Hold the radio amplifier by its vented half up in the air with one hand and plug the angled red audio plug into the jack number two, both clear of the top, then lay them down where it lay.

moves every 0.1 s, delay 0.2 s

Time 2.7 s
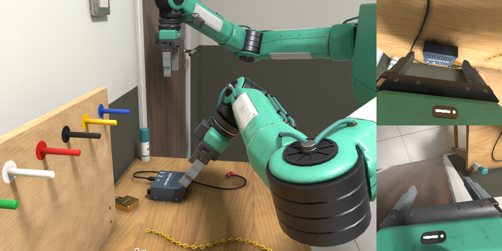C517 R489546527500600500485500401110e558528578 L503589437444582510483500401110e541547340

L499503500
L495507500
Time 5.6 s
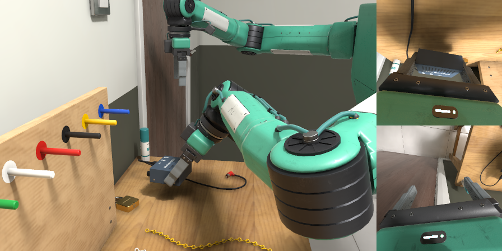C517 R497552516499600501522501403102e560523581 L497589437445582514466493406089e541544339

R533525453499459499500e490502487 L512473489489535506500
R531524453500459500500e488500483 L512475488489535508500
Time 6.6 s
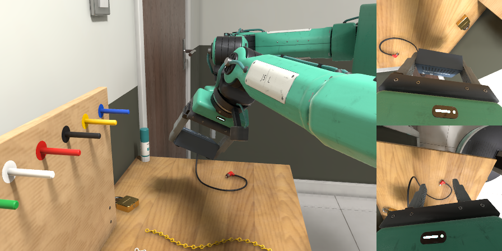C517 R527578470500600500599500516060e548528561 L506569427455579541411457486089e559525317

R510521487500464500500
R506515493499473500500
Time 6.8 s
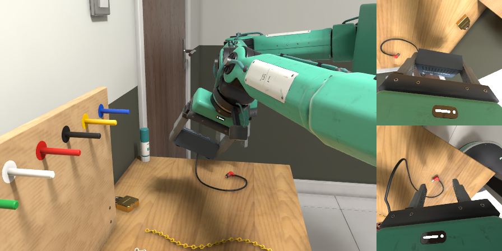C517 R531584464500600500588500548060e547531556 L506569427456580541411457488089e559524317

R503508497499483500500
R502504500500492500500
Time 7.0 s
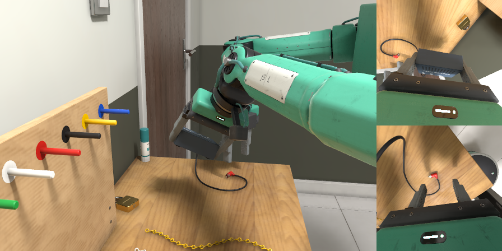C517 R533589461500600501571499570060e546533553 L506569427455580541411457487089e559525317

hold
R501499500
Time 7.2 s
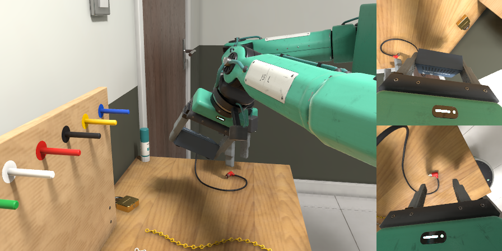C517 R534591460500600500560500580060e546534553 L506569427455580541411457487089e559525317

hold
hold
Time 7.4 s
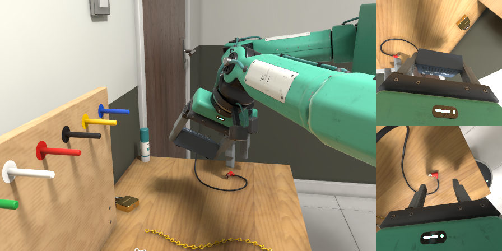C517 R534592460500600500559500581060e546534553 L506569427455580541411457487089e559525317

hold
R502498502 L502498501
hold
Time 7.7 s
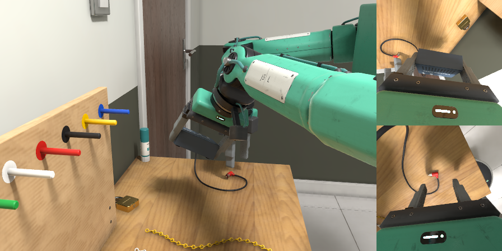C517 R534592460500600500559500580060e546534552 L506569427455580541411457487089e559525317

L502498502
hold
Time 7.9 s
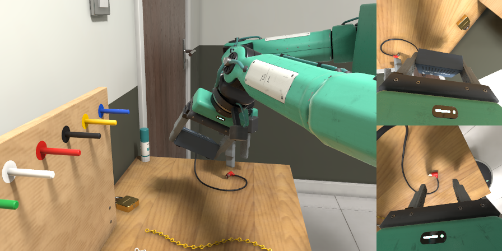C517 R534591461500600500559500580060e546534553 L506569427455580541411457487089e559525317

hold
hold
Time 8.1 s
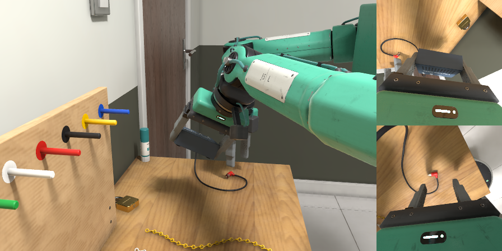C517 R534591461500600500559500580060e546534553 L506569428455580541411457487089e559525317

R501504499500499500461
R501509497
R501515497
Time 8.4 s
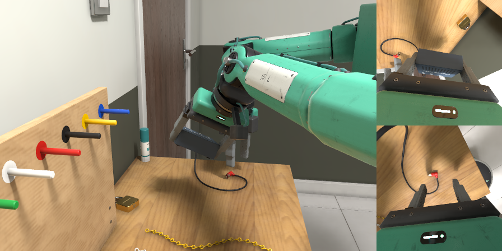C517 R534591461500600500559500580060e546534553 L506569428455580541411457487089e559525317

R501518497499500501500
R500517499
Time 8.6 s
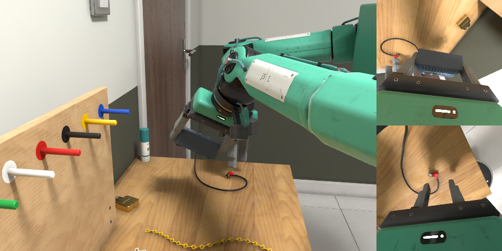C517 R534593460500600500559499581033e546535552 L506569428455580541411457487089e559525317

R499514501
R499509502500500500500
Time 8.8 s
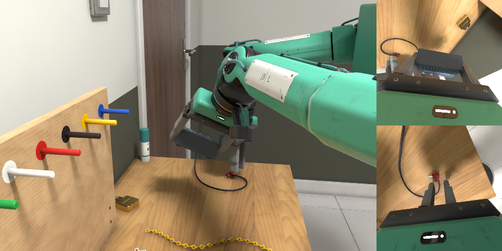C517 R534597459500600500559500581021e546538551 L506569428455580541411457487089e559525317

R500504501
R501501501
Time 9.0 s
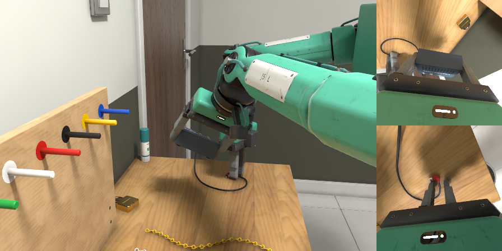C517 R534600459500600500559501581021e546540551 L506569428455580541411457487089e559525317

hold
R501501501500500500479
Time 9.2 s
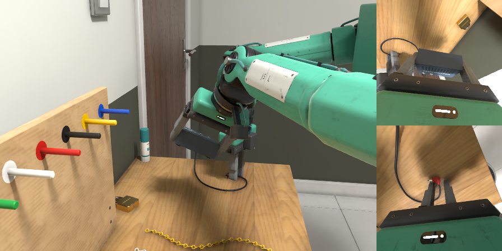C517 R533602459500600500559500581022e546540551 L506569428455580541411457487089e559525317

hold
hold
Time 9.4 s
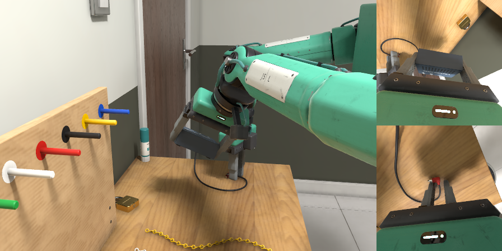C517 R533602459500600500559500581020e546540551 L506569428455580541411457487089e559525317

L501499500
hold
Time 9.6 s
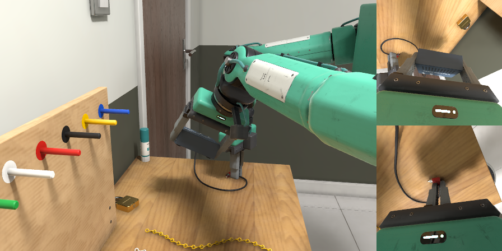C517 R533602459500600500559500581006e546540551 L506569428455580541411457487089e559525317

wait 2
R500495502500499500500
R499487504500497499500
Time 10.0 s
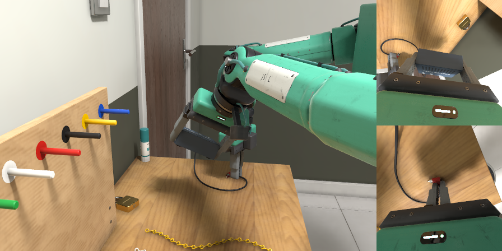C517 R533602459500600500559500581005e546540551 L506569428455580541411457487089e559525317

R496473506499493497500e498482504
R493462508499487495500
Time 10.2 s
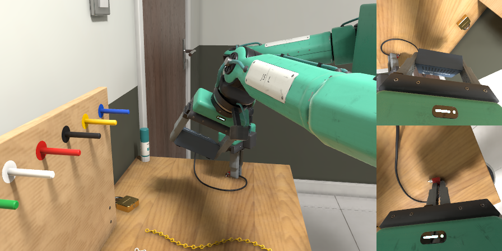C517 R533601460500600500558500582005e546540552 L506569427455580541411457487089e559525317

R486455507498482493500
R480453505497478492500
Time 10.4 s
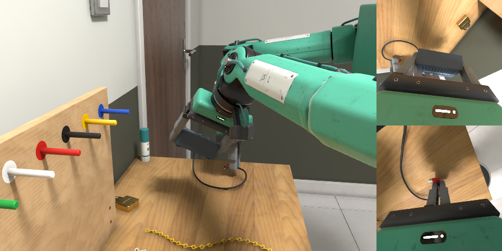C517 R532594461503600499552499585005e546536553 L506569427455580541411457487089e559525317

R475454500495474491500
R473458495494472490500
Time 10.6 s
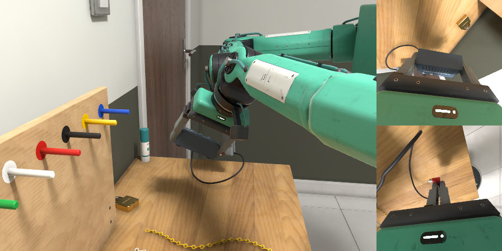C517 R528584462509600499539498592005e546531554 L506569428455580541411457487089e559525317

R474467488494472490500
R476475484493474491500
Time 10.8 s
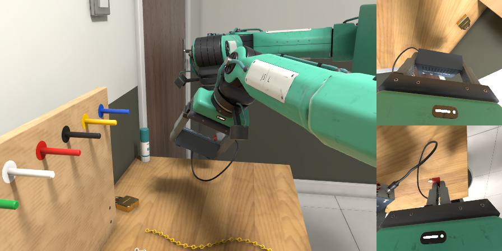C517 R522575462516599497520500598005e545527552 L506569428455580541411457487089e559525317

R483486483494480493500
R490494484495486496500
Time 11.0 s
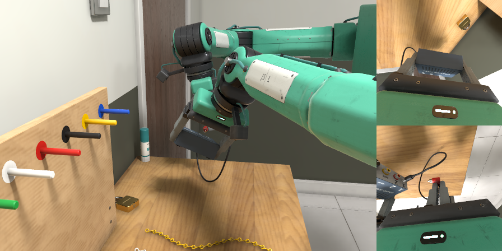C517 R516568459525597497499503600005e543525546 L506569428455580541411457487089e559525317

R496499489497492498500
R498500494
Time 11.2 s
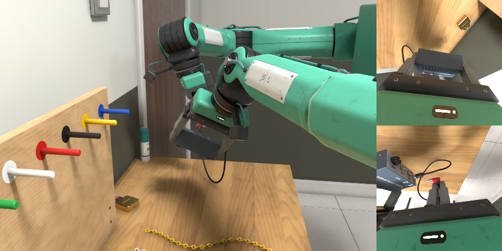C517 R513566455530595497486508599005e541524540 L506569427455580541411457487089e559525317

R500500498499499500500
R501500500
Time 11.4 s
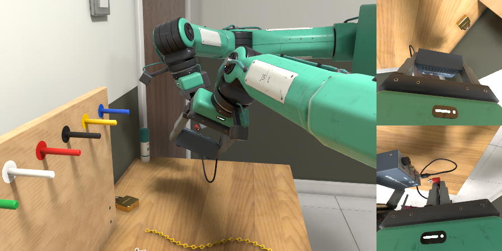C517 R512566453532595496482510598005e540525536 L506569427455580541411457487089e559525317

hold
hold
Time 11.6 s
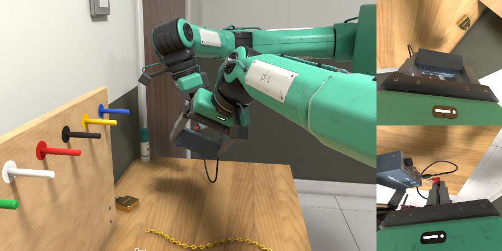C517 R512566452532595496481511598005e540525535 L506569428455580541411457487089e559525317

hold
R499503499499499500500
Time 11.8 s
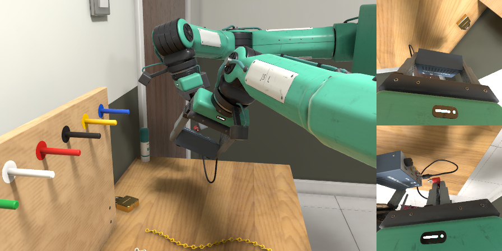C517 R512566452532595496481511598005e540525535 L506569428455580541411457487089e559525317

R497507498497499500500
R496510497495499499500e500507498
R496509496494498500500
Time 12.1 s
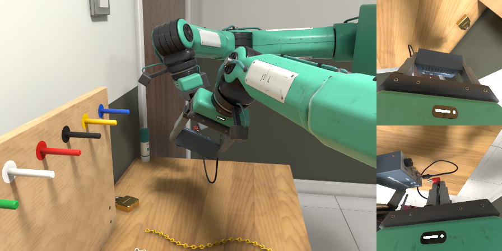C517 R511567452532595496481511597005e540526535 L506569427455580541411457487089e559525317

R498505494
R501501492
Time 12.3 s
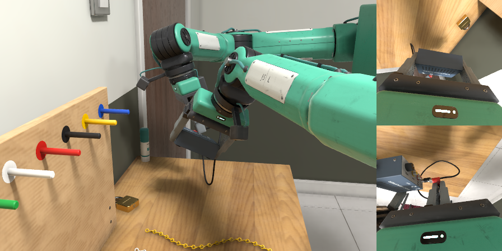C517 R510569451532594493480515597005e540527535 L506569427455580541411457487089e559525317

R503499493500500500500
R503498494
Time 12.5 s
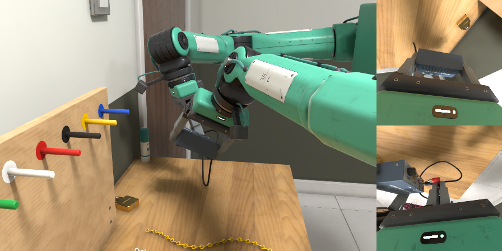C517 R509570450532594490479517596005e541528534 L506569428455580541411457487089e559524317

R502498495499499500500
R501498494499497500500
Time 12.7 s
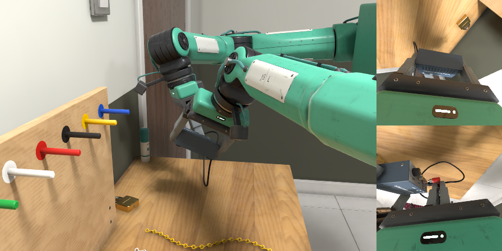C517 R510571448532594490479517596005e540528533 L506569427455580541411457487089e559524317

R501498492499497500500
R501497490498497501500
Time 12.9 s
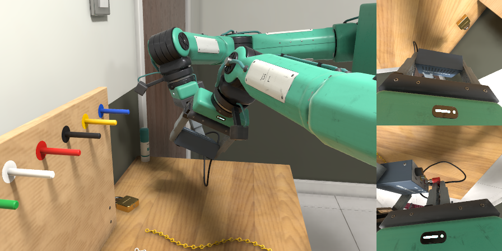C517 R510570447533594490478518596005e540528532 L506569427455580541411456487089e559524317

R502497489498496501500
R502497489497496501500
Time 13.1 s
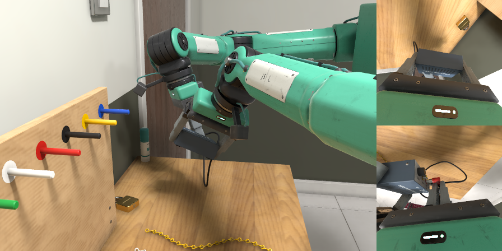C517 R510570446533594491476517595005e540528530 L506569427455580540411456487089e559524317

R502497489
R502498491497498500500
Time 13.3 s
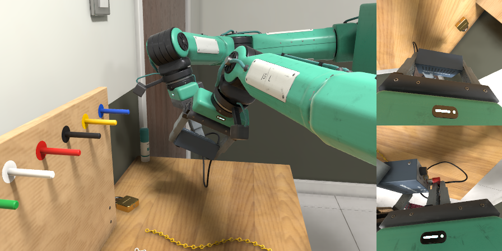C517 R510570445533594492474517595005e540528528 L506569426455580539411456487089e559524317

R502498496498500500500
R503498501498503500500
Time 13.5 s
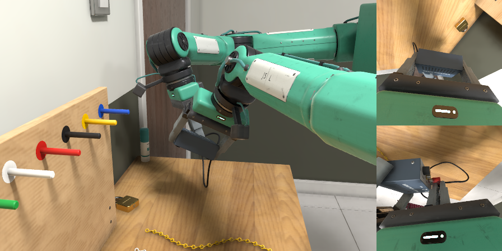C517 R510570443533594492472518594005e540528527 L506569426455580539411456487089e559524317

R503498505499504500500
R502499506499504500500 L503499506502502500500
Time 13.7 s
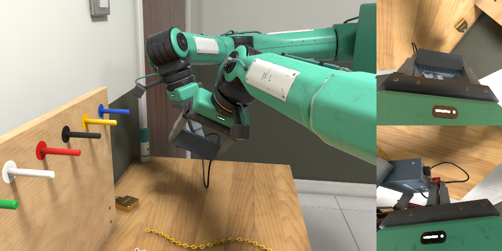C517 R510570443533594492472518594005e540528527 L506569426454580538411456487089e559524317

R501499504
hold
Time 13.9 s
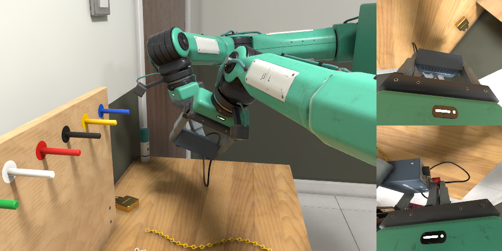C517 R510570444533594491475518595005e540528529 L506569427455580540411456487089e559524317

hold
hold
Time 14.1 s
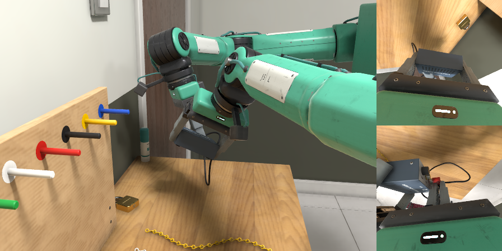C517 R510570445533594490477518595005e540529530 L506569428455579541411456487089e559525317

R501499502500500500510
R501499502500500500508
R501498501
